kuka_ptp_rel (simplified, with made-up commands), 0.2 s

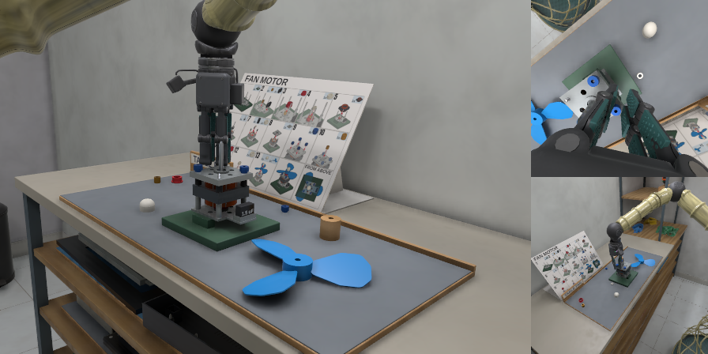R joints 124 33 56 101 -64 -73 -60, 743 -121 139, -1 0 -100, 90 43 -1, 18. Torso joints 518. Camera 52 -647 326, 83 50 -26, 52 -85 3

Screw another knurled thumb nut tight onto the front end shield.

PTP_REL {A1 0.45, A2 0.19, A3 0.06, A4 0.98, A5 0.09, A6 0.12, A7 0.68}
GRIP(17.9)
SET_torso({t1 -1.6})
